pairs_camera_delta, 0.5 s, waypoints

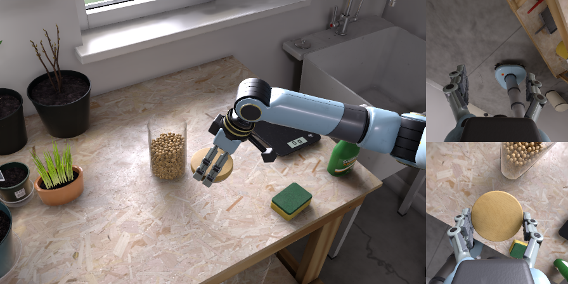R -2 54 990, -35 59 73, 42 -60 68, 92. L -326 485 386, -5 73 68, 22 -66 72, 104. Camera 865, 5 -73 -68

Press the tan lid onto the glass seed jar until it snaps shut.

R: position x=-72 y=-91 z=+25 rotation rx=+0.4 ry=+4.0 rz=+4.1 grip=-22 | L: position x=+0 y=+0 z=+0
